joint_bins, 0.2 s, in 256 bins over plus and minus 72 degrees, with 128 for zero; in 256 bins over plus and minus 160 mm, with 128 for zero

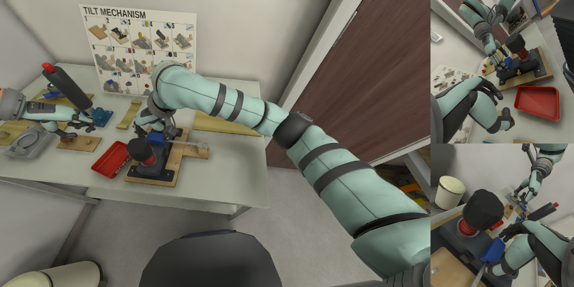R joints 85 19 -50 93 92 -88 30, 482 138 83, 1 0 -100, 22 98 0, 56, tips 13 5 104, 20 74 106, 5 74 105. L joints 64 101 -50 110 145 -65 -31, 481 319 111, 0 0 -100, -39 92 0, 10, tips 14 -23 90, 15 -56 91, 5 -36 62. Torso joints 136. Base. Head -6 42. Camera 216 -7 441, 53 -8 -85, -10 -99 3

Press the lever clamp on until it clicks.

129 128 128 128 129 127 129 179 128 128 128 128 128 128 128 128 128 128 128 128 128 128 128 128 33 128 128 128 128 128 128 128 128 128 128 128 128 128 128 128
